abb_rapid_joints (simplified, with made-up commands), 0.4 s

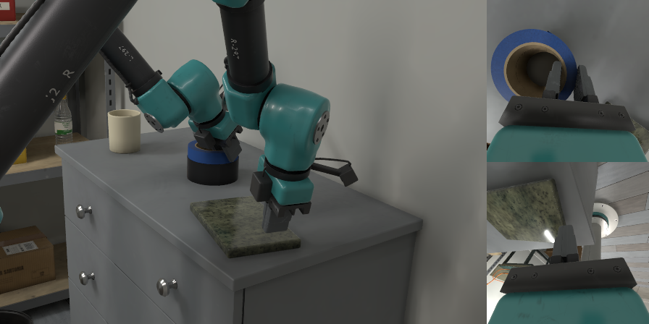R joints 0 27 121 -16 26 41, 538 -272 917, 12 22 -97, -45 -85 -26, 0. L joints -16 50 101 -96 25 99, 761 27 922, 58 -1 -82, 0 -100 1, 23. Camera -162 -776 1299, 73 60 -31, 64 -76 4
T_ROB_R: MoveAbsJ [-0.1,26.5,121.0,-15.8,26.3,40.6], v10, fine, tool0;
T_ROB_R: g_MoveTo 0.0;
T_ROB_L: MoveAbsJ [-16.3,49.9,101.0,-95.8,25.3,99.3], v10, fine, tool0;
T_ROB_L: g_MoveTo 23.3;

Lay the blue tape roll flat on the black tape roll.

T_ROB_L: MoveAbsJ [-16.2,50.1,101.0,-96.3,25.3,99.7], v10, fine, tool0;
T_ROB_L: g_MoveTo 50.3;
